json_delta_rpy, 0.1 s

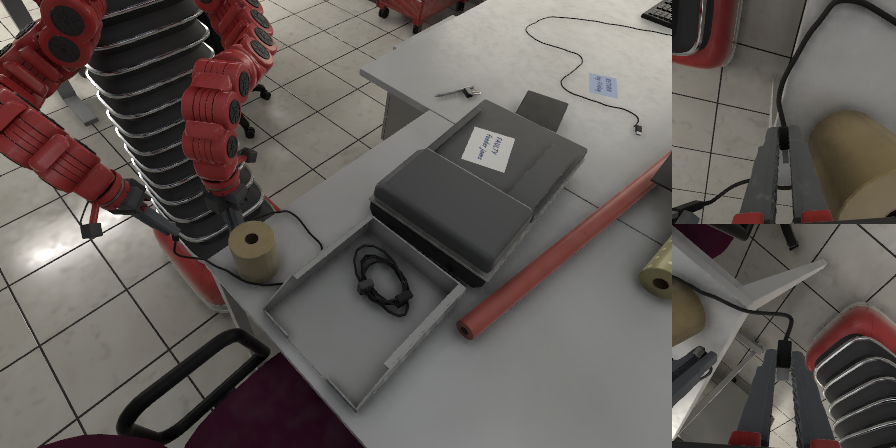R 398 -256 55, 19 35 -92, -82 -46 -35, 14. L 482 -148 38, 6 -2 -100, 94 34 5, 9. Camera 981 -352 730, -42 43 -80, 69 72 2

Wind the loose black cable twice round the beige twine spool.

{"right": {"position": {"x": 0.1, "y": -0.3, "z": -0.1}, "grip": 0.00}, "left": {"position": {"x": 6.3, "y": -11.8, "z": 1.2}, "rotation": {"roll": -0.7, "pitch": -0.1, "yaw": 4.6}, "grip": 0.00}}
